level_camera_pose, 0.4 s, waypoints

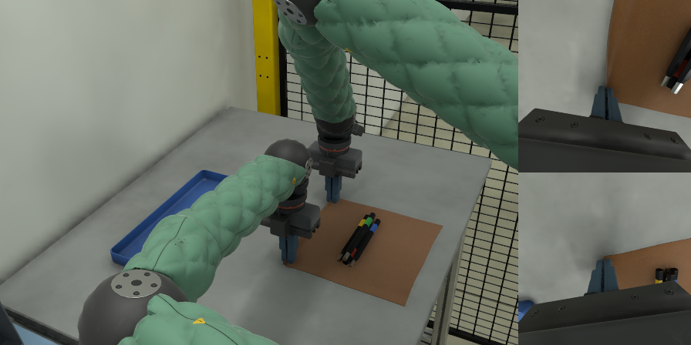R 132 752 1098, 0 100 0, 88 0 -48, 2. L 26 752 899, 0 100 0, 88 0 -48, 2. Base. Camera 766, -2 53 85, 100 4 0
R533688524500600500588500452002 L506688475500600500588500452002 B500500500

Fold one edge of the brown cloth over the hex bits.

R534689524500600500588500452002 L507689474500600500588500452001
